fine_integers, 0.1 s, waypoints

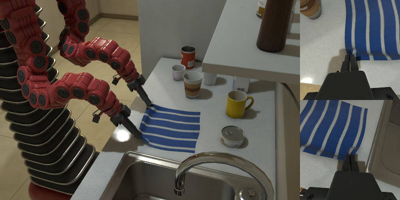R 596 -247 945, 52 14 -84, 26 -97 0, 2. L 569 -45 948, 45 8 -89, 17 -99 0, 2. Camera 931 -994 1703, -28 76 -59, 95 32 -4
59570,-24714,94480,-29185,-3884,-8571,209,56857,-4510,94777,-30018,-2596,-7258,230

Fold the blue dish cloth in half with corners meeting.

62019,-24442,99651,-29184,-3870,-8736,98,59288,-4106,99766,-30030,-2684,-7200,241
